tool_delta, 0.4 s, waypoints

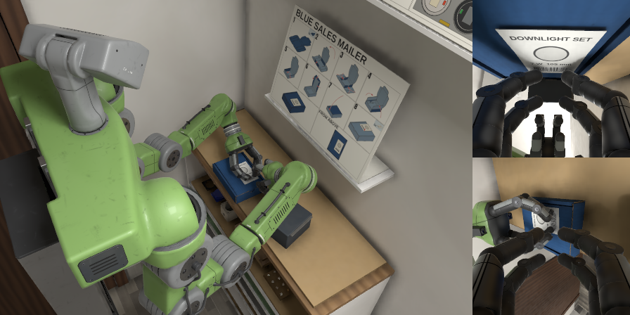R 81 1051 909, -34 71 62, 35 71 -62, 15, tips 19 -15 147, 18 16 146, -18 15 147, -18 -16 147. L 48 1109 972, 39 62 -69, 87 0 49, 21, tips 18 19 146, 18 -18 146, -18 -18 147, -18 18 147. Base. Camera 2050, 0 73 69, 100 0 0

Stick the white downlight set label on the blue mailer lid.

R501500500500500500538t500480500i500519500m500519500r500481500 L503499434500513500544t500522501i500478501m500478500r500522500 B500500500
